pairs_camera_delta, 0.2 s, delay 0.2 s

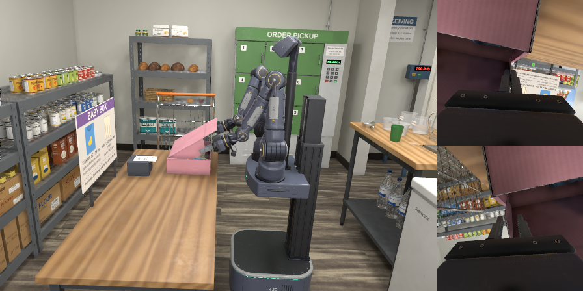R -83 -66 1987, -92 38 13, -6 20 -98, 30. L -86 27 1698, -92 38 10, 6 39 -92, 2. Base. Camera 666, 4 -95 -30

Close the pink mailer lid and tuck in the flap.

R: position x=+32 y=-14 z=-5 rotation rx=-0.1 ry=+1.1 rz=-3.4 | L: position x=+0 y=+1 z=+0 rotation rx=+0.2 ry=+0.0 rz=-0.3 grip=-2 | base forward=+0 left=+0 turn_left=+0.0
